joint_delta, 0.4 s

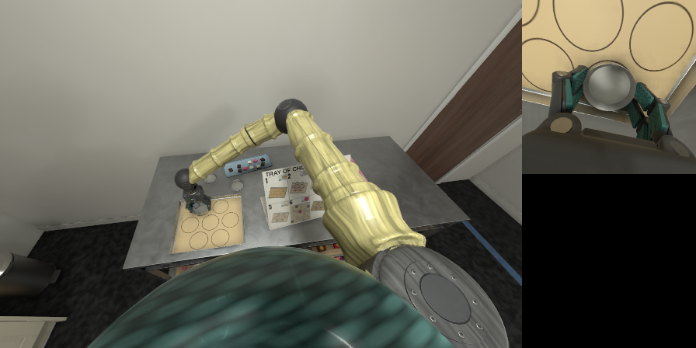R joints 88 12 61 97 84 61 -82, 650 114 834, 1 1 -100, 21 98 1, 77. Torso joints 785. Base. Head -20 50. Camera 123 -27 1629, 60 -22 -77, -34 -94 0

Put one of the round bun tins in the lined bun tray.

R500500500499501500499515 B500500500 E501500
